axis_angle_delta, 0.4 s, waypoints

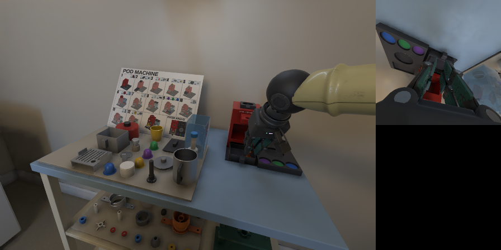R 783 -348 95, 55 8 -83, -14 99 0, 19. Camera 279 -238 341, 91 18 -38, 22 -97 7

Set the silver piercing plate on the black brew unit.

position: -5.0 13.3 6.4; rotation: -0.18 0.92 0.34 12.6; gripper: 2.5
